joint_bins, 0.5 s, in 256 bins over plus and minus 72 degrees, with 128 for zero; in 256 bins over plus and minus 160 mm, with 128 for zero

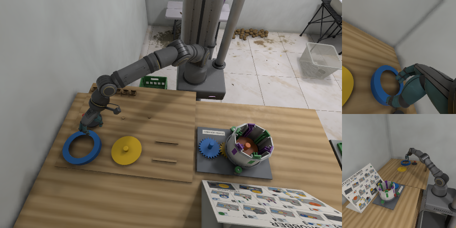R joints 25 48 -37 57 35 39 -13, 527 -441 967, 6 -9 -99, 68 -72 11, 44, tips 13 11 104, 20 67 106, 6 67 106. Torso joints 478. Base. Camera 830 -87 1621, -53 -4 -85, -8 100 0

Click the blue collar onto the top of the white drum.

130 134 131 131 130 119 128 138 128 128 128 128 128 128 128 128 128 128 128 128 128
